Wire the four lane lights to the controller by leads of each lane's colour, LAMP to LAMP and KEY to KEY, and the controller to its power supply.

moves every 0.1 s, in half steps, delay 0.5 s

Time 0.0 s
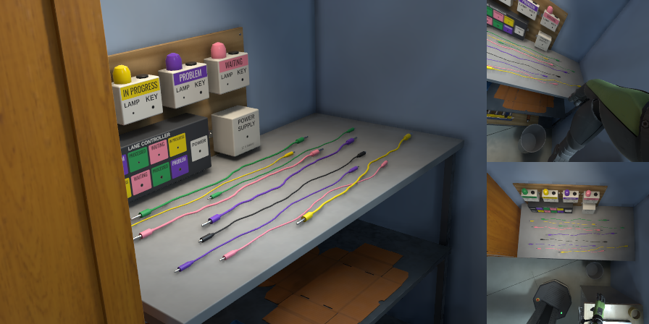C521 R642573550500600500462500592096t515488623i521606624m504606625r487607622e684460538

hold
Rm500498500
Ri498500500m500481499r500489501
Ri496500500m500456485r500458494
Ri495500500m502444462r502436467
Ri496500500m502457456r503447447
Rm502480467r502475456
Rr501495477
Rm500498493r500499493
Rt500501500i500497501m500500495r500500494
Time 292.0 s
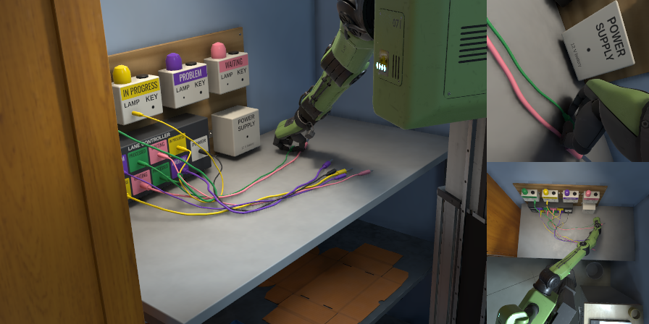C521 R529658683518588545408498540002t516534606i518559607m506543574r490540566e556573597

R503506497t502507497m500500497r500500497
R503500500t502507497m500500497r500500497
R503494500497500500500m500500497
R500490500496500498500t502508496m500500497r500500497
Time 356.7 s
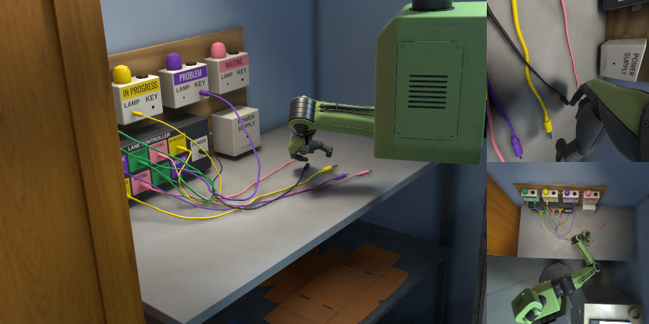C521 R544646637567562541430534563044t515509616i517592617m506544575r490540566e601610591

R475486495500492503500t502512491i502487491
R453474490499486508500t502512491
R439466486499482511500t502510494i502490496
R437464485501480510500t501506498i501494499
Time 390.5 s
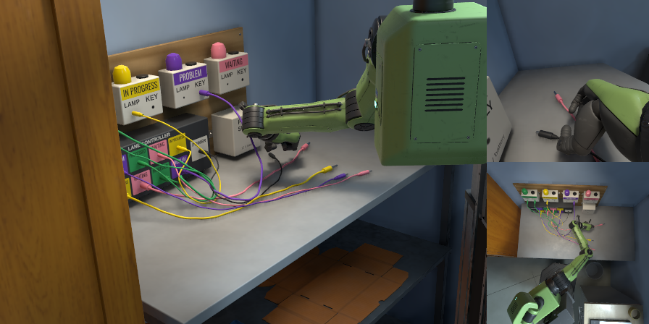C521 R519647661489580558594489533014t517526607i518567607m506544574r490541566e567602598

R493502519502496506500t500501500
R486508536503494510500t500504498i500497499m500500499r500500499
R484514537502494512500t500502500i500498501m501500500
R489522527501496510500t500505498i500495498m500500499r500500499
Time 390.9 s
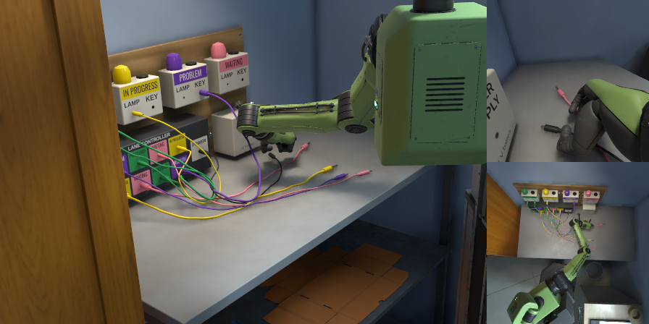C521 R517648662488582556594492532014t517526607i518567607m506544574r490541566e564603597

R494526515498496507500t500499501i500500501m500500501r500500501
R498528504496498501500r500500501
R500526500494498500500t500498501
R499520498493500498500
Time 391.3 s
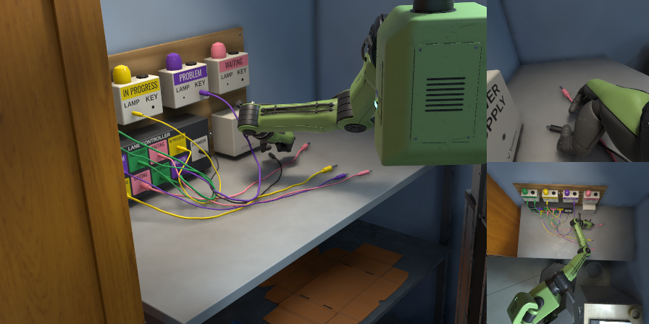C521 R515649666484581556594495534013t517527606i518567607m506544574r490541566e563602597

R499514498
R500508500496500498500
R502504499
hold
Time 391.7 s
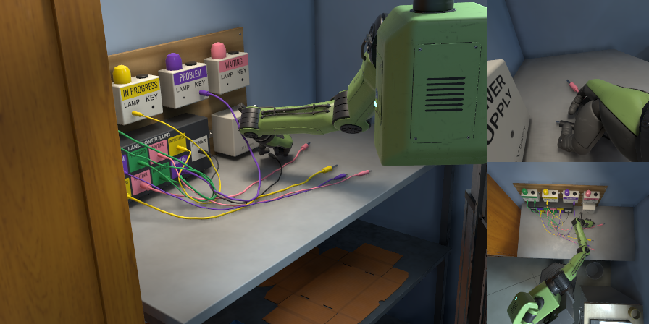C521 R513654670479581555593500536010t517529606i518565608m506543574r490541566e561603597

hold
R500500500
R500502500t500504500i500496500
R500504500t500505500i500495500
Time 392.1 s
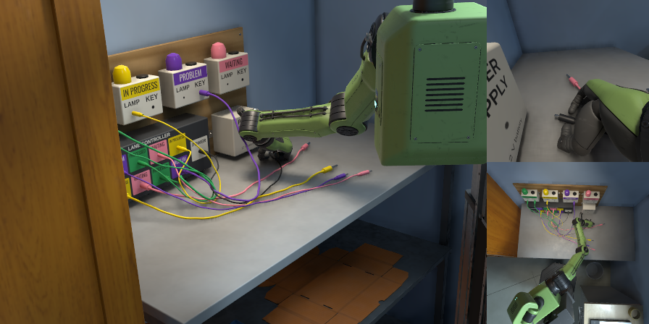C521 R513658670480583551593500536011t517529606i518566608m506543575r490541566e559604596

R500506500i500495500
Ri501495500
Ri501495500
Rt500501500i501495500
Rt500502500i500495500
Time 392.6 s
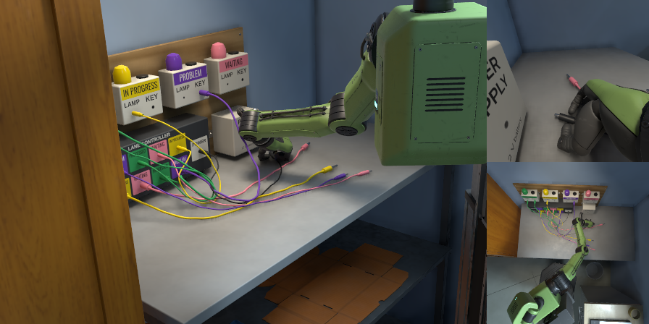C521 R513658670480584551593500536010t517529606i518565608m506543575r490541566e559604596

Rt500500499i500498499m500500499
Rt500504498i500495497m500500497r500500498
Rt501507496i502492495r500500497
R500504500t501508497m500500497
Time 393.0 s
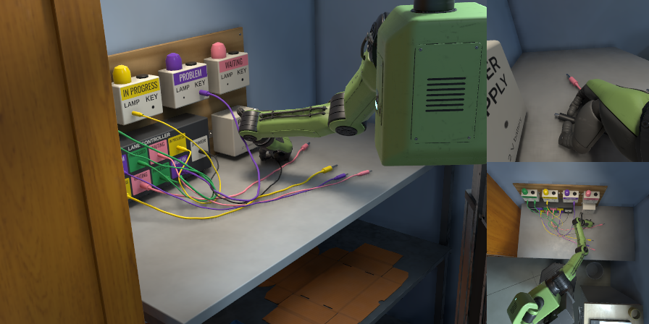C521 R513658670480584551593500537002t518534606i518559608m506543575r490541566e558604596

R500494500m500500497r500500497
R499480498504502499500m500500497r500500497
R500462500505502496500i500494497m500500497r500500497
R502450499506502495500t500504498i499496498m500500497r500500497
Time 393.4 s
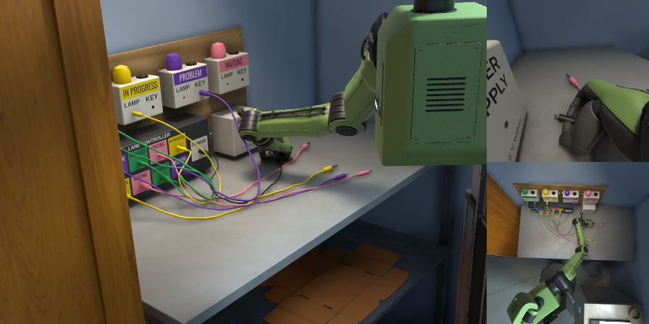C521 R513658670480584551593500536001t518533606i518557608m506543573r490541566e558604596

R510442494510502494500t500503499i499497499m500500497r500500497
R523442484516500491500m500500497
R537444472522494489500i501496498m500501498r500501498
R547448460527490488500t501505498i501495498m500501498
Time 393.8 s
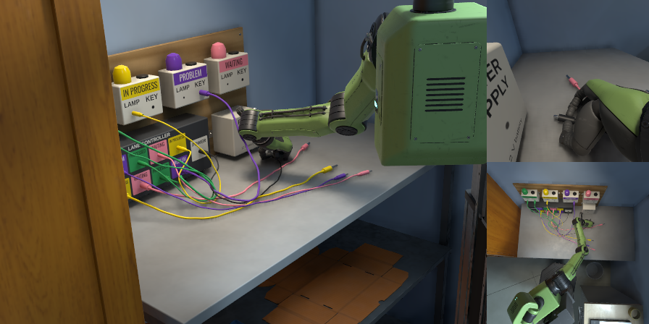C521 R513657670481584552593499536000t518535606i520556607m506543570r490541562e559603596

R554452452528486487500t501506497i501494497r500501498
R553456451527484488500m500501498r500501498
R548462455522482486500t501507496i501493496
R540466461520482486500t501508496
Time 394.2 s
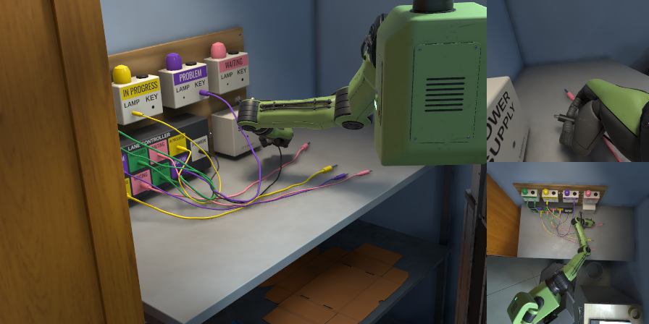C521 R516645669485580558593492535001t517534606i518556608m506544566r490541559e564600599

R533472467517486489500
R523480475511490491500r500501500
R513490487506494495500
Rt501505498i501495497
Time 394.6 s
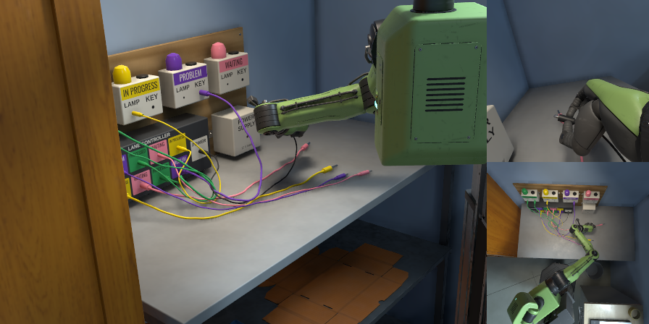C521 R526634660485569571588477541001t517534606i519556608m506545564r490542557e581592604

R500500500t501503499i501497498
Rm500499501r500499501
Rm500499502
B500500499
